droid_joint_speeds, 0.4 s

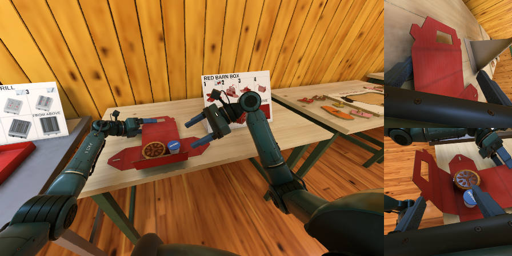R joints 34 24 -5 110 86 -97 132, 455 -119 980, 13 85 -52, 98 -3 19, 83. L joints 55 5 -18 44 -103 60 -18, 702 38 876, 43 -82 -37, -45 -55 70, 110. Torso joints 319. Base. Camera 113 -24 1263, 78 -22 -59, -27 -96 0

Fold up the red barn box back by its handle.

[0.06, 0.01, -0.13, -0.62, -0.06, 0.01, -0.34, 0.18, 0.00, 0.00, 0.00, 0.00, 0.00, 0.00, 0.00, 0.00, 0.001, 0.000, 0.000, 0.000]
